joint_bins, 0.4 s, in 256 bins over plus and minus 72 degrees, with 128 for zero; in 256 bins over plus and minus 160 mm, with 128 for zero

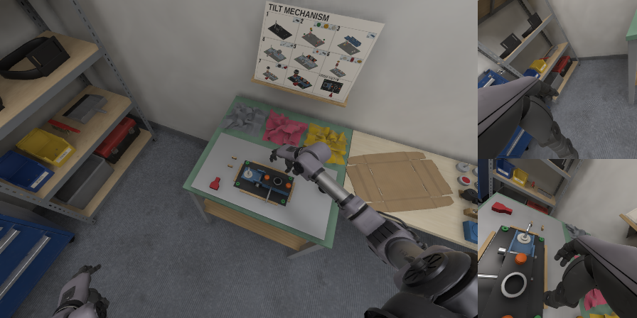R joints -4 32 93 37 -52 -6, 458 -439 863, -1 4 -100, 99 10 0, 62, tips 15 10 125, 24 90 126, 5 85 125, -11 40 66, -27 38 59. L joints -5 14 106 11 -63 4, 456 339 889, 0 0 -100, -100 0 0, 96, tips 15 12 123, 26 -105 124, 5 -106 125, -16 -106 122, -40 -102 103. Torso joints 571. Base. Head -36 60. Camera 214 -38 1668, 41 -29 -87, -58 -81 0

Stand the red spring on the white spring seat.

112 150 122 148 149 129 128 128 131 128 127 123 128 128 125 128 128 128 128 128 128 128 128 128 128 128 128 128 255 128 128 128 128 128 128 128 128 128 128 128 128 128 128 128 128 128 128 128 128 128
